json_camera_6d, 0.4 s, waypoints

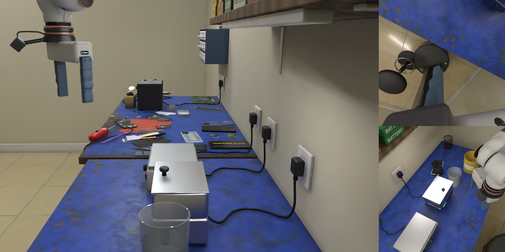R -297 -82 825, -1 97 26, 74 18 -65, 96. Camera 446, 1 -97 -26
{"arm": {"position": [-0.297, -0.082, 0.825], "rotation": [0.676, -0.184, 0.714, 0.737, 0.184, -0.650], "gripper": 0.096}}

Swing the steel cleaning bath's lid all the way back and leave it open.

{"arm": {"position": [-0.286, -0.078, 0.824], "rotation": [0.701, -0.190, 0.687, 0.713, 0.177, -0.678], "gripper": 0.056}}
